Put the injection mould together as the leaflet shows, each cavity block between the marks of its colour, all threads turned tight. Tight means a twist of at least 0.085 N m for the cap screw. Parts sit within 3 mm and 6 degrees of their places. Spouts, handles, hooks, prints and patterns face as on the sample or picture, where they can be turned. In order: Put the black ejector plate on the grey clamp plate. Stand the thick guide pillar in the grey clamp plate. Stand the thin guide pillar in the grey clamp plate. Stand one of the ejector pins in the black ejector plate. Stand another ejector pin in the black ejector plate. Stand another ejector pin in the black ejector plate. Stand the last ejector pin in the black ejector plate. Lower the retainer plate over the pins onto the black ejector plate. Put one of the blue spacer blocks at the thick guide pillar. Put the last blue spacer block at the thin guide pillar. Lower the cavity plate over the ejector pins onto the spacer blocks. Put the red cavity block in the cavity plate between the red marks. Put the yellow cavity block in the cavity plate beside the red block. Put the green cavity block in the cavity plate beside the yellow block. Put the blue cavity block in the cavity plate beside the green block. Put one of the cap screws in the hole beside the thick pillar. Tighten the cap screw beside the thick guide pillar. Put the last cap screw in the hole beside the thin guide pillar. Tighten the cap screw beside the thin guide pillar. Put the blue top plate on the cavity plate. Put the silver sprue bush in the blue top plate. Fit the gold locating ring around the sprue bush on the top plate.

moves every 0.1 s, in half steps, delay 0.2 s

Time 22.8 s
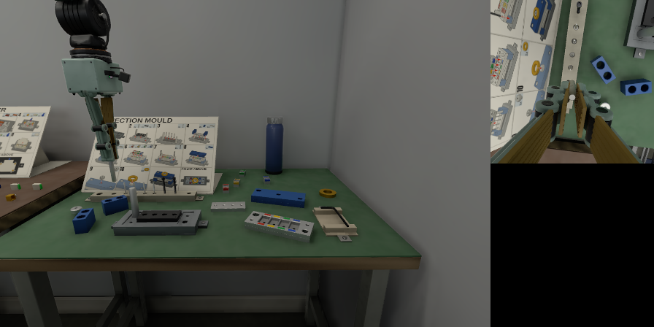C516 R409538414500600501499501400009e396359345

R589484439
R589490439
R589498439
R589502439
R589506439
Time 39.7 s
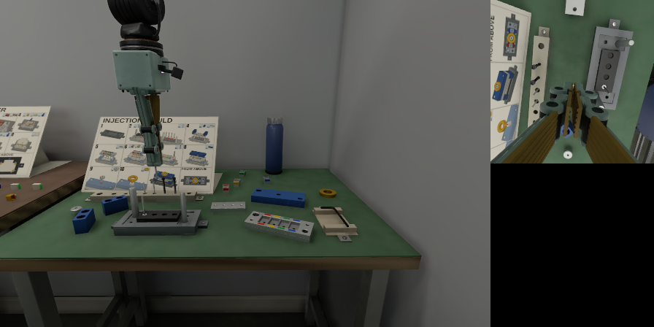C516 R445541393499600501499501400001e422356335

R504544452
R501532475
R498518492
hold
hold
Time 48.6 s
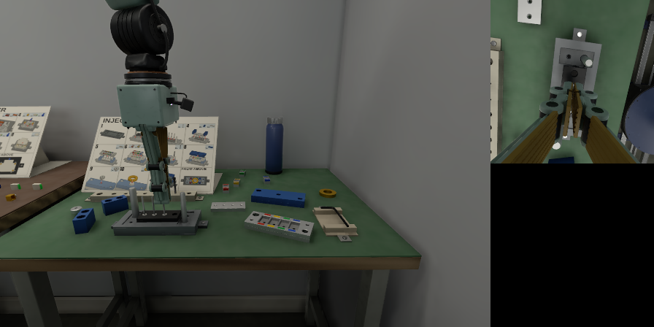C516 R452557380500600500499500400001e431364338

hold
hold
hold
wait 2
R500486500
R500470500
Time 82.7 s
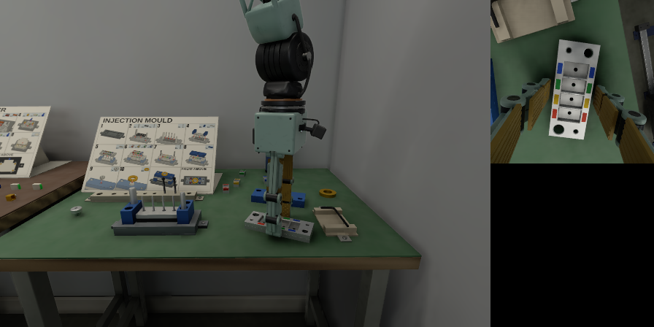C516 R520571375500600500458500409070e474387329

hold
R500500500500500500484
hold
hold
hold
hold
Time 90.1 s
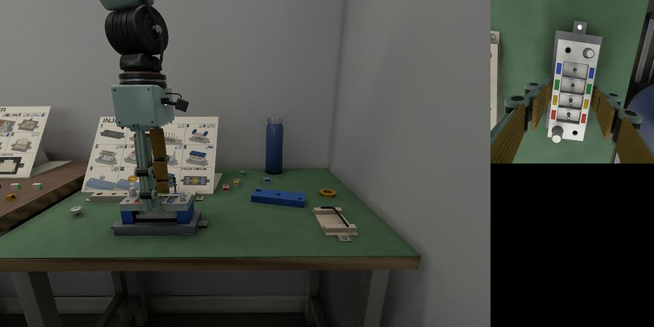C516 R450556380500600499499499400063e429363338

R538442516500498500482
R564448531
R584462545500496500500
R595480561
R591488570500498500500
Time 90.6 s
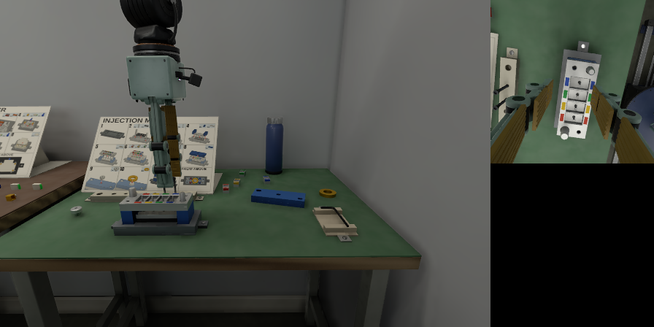C516 R462543386500600500500500400049e432358331

R580496583500498498500
R567506592502496498500
R553518599503496497500
R539530604503496497500
R523542605
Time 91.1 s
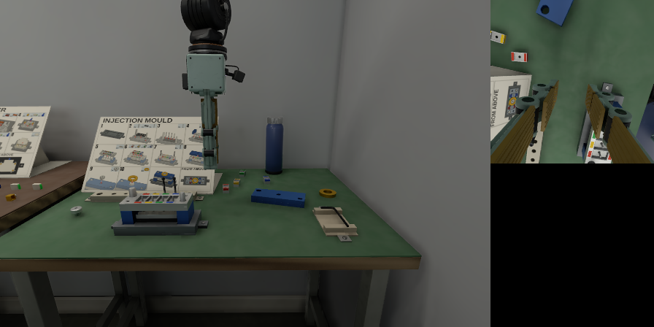C516 R482542407498600498503498400045e441371340

R512556602505498495500
R504572585505496495500
R502582565505496497500
R500572539
R500552516506498499500
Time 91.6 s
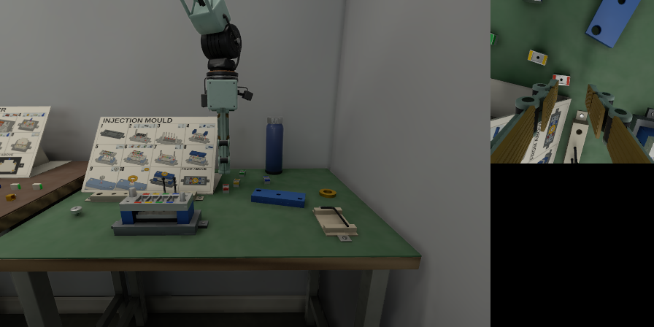C516 R485555429499600497506497400045e444389353

R497524505
R498510502
hold
hold
R500512498
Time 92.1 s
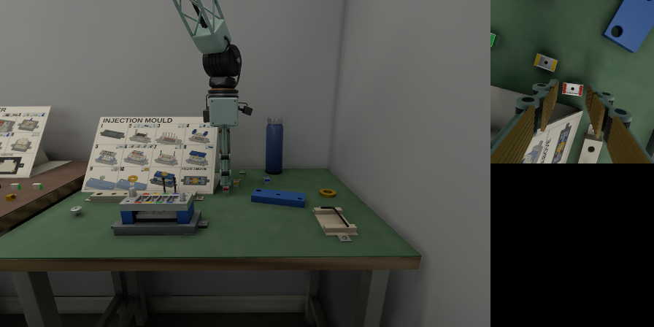C516 R485564433500600499507499400045e445398359

R500522498502498500500
R500528500
R500522500
hold
hold
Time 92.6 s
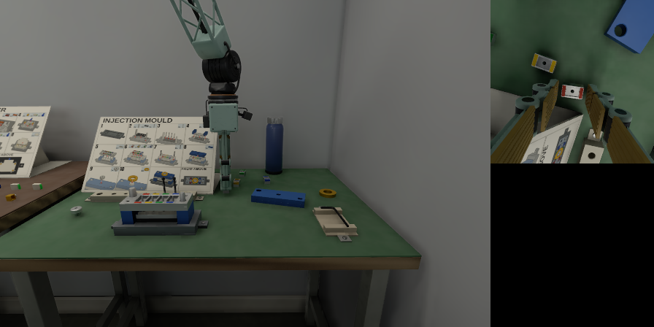C516 R485568433500600500508500400045e446400359

hold
R500500500500500500485
hold
hold
hold
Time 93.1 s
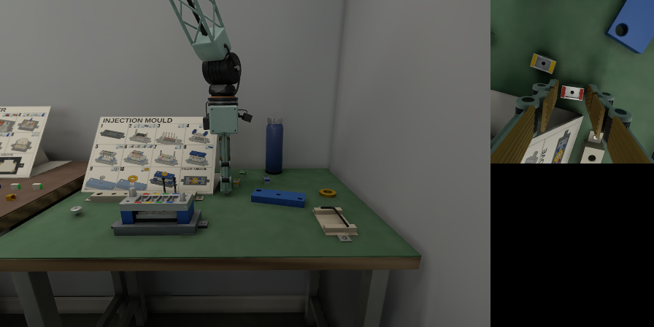C516 R485569433500600500508500400044e446401360

hold
hold
R500500500500500500495
hold
hold
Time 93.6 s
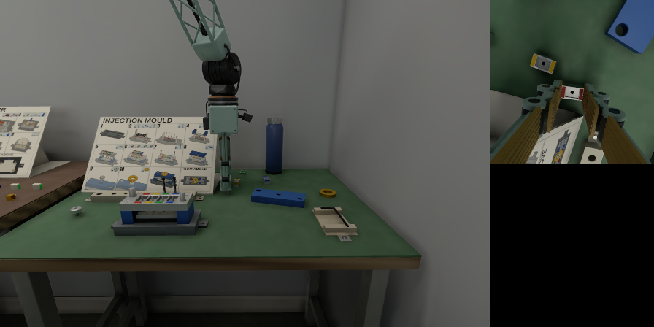C516 R485569433500600500508500400033e446401360

R498484500
R498464498
R494432493498502500500
R489410486498504500500
R476398473498504500500
R464404457
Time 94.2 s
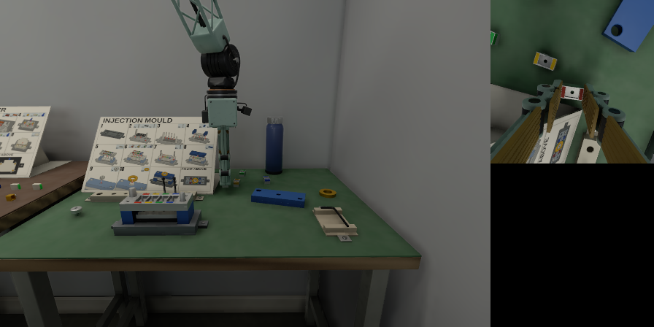C516 R485562432500600501508501400033e444395357

R450424441498504500500
R441442429
R433464419497504503500
R428480416
R426496414495504503500
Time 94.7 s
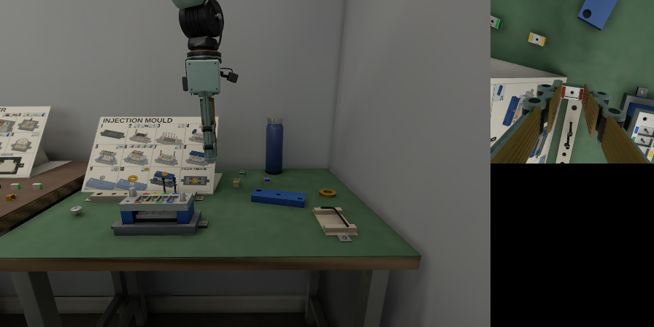C516 R473539418502600502504502400033e433368342

R425506412
R428516414495502503500
R430522415497502503500
R430530417497504503500
R436530424497504503500
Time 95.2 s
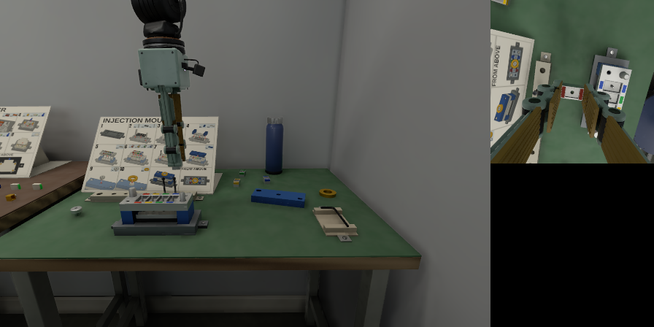C516 R455539397501600502502502400033e425358335

R453524443
R469518464495502503500
R486510483
hold
hold
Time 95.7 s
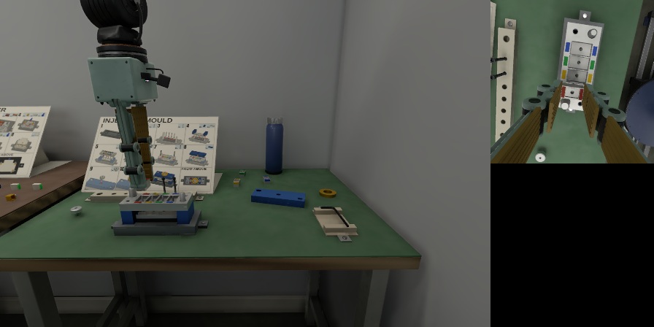C516 R441545380501600501499501400033e420354333

hold
R500510500502500500500
R500520500
R500522500502500500500
R500516500
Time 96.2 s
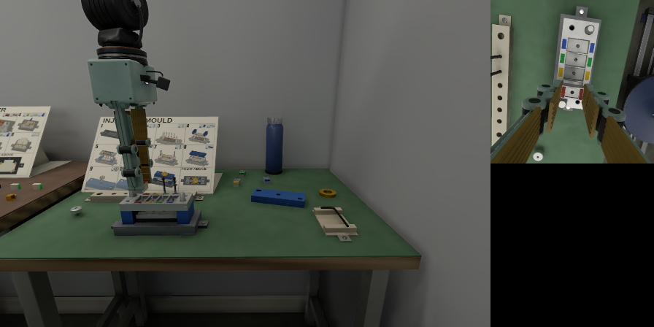C516 R441547380500600500498500400033e421356335

R500512500
R500514500
R500516500
R500516500
R500510500
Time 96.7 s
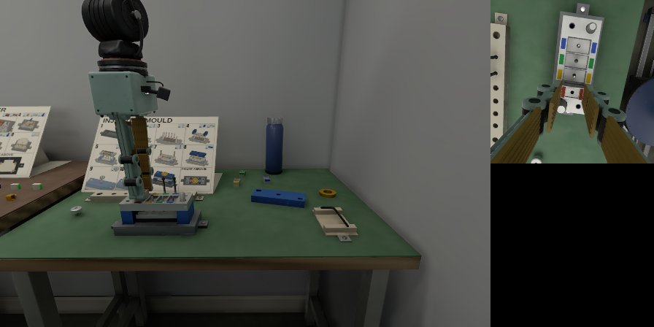C516 R441552380500600500499500400033e422358337

hold
hold
R500504500500500500510
R500502500500500500506
hold
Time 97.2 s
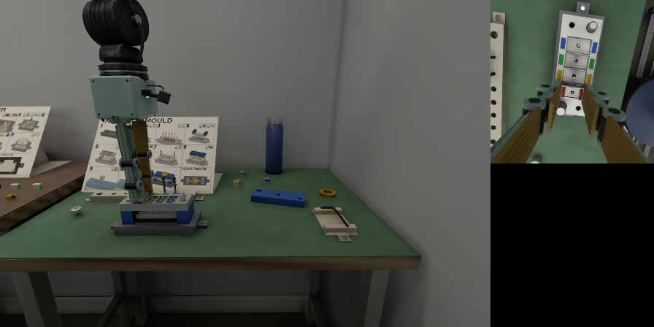C516 R441553380500600500498500400033e422359338

hold
hold
hold
hold
hold
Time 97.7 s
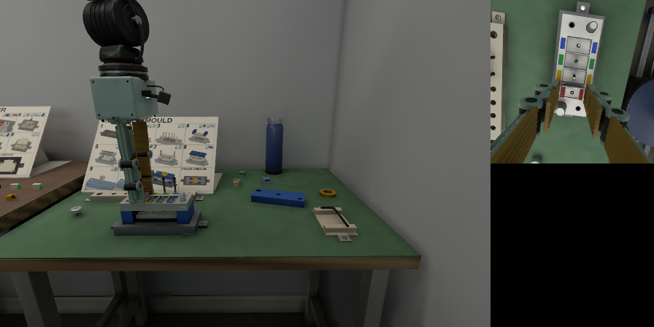C516 R441553380500600500498500400039e422360338

R500486500
R503472505
R520466524
R541472548500502500507
R559480571
R567484579500504500500
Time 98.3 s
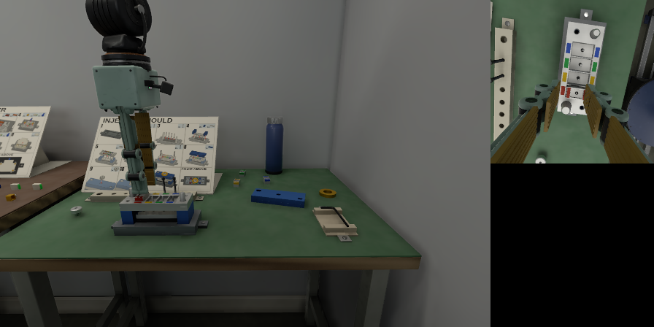C516 R445547385500600501498501400039e423357335

R570492585500504500500
R572496584502504500500
R570502585502504498500
R572506584503504497500
R570510583503504497500
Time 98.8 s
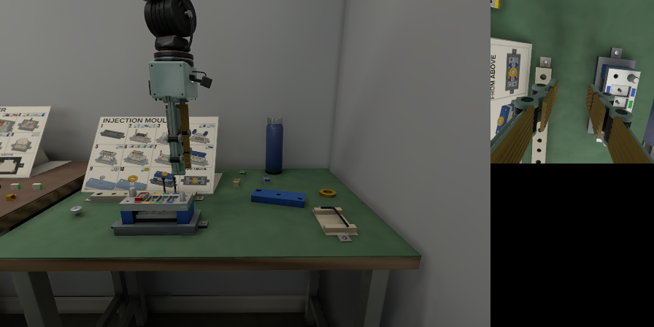C516 R463545407499600499495499400046e431368342

R570512583503504497500
R570518585503504497500
R570524585
R570532583505504497500
R564542578505504497500
